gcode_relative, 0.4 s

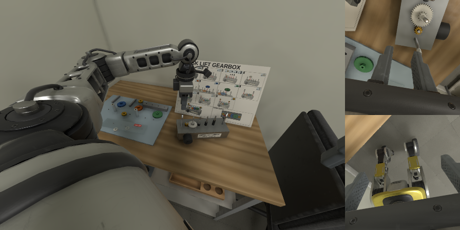R 300 -100 324, 0 0 -100, 0 -100 0, 110. L 416 309 158, 0 0 -100, -70 -71 0, 29. Base. Head 45 43. Camera 99 59 467, 52 52 -68, 71 -71 0

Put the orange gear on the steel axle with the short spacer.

T2 G91 G1 X-23.4 Y88.8 Z-8.6 A0.2 B0.3 C-0.6 S28.6
